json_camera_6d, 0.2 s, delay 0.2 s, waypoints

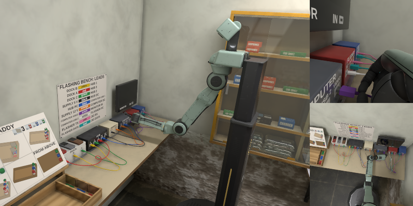R -172 170 1953, -38 57 73, 54 -51 67, 0, tips 21 46 129, 25 64 132, 8 53 81, -14 50 72. Base. Camera 817, 7 -95 -31
{"arm": {"position": [-0.172, 0.170, 1.953], "rotation": [-0.750, -0.650, 0.119, 0.545, -0.506, 0.669], "gripper": 0.000, "thumb": [0.021, 0.046, 0.129], "index": [0.025, 0.064, 0.132], "middle": [0.008, 0.053, 0.081], "ring": [-0.014, 0.050, 0.072]}, "base": [0.000, 0.000, 0.000]}

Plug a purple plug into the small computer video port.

{"arm": {"position": [-0.175, 0.168, 1.955], "rotation": [-0.780, -0.623, 0.059, 0.533, -0.613, 0.583], "gripper": 0.001, "thumb": [0.023, 0.052, 0.127], "index": [0.026, 0.058, 0.128], "middle": [0.008, 0.053, 0.077], "ring": [-0.014, 0.052, 0.068]}, "base": [0.000, 0.000, 0.000]}
